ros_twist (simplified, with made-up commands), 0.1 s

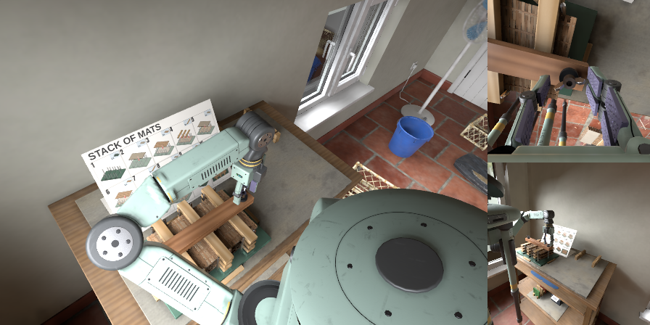R 378 -318 189, 0 0 -100, -27 -96 0, 53. Base. Camera 294 171 891, 13 -64 -76, -94 -31 11

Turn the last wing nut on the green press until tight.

twist: {linear: {x: 0.000, y: 0.000, z: 0.000}, angular: {x: 0.00, y: 0.00, z: 2.24}}
gripper: {position: 0.053}
cmd_vel: {linear: {x: 0.000, y: 0.000}, angular: {z: 0.00}}
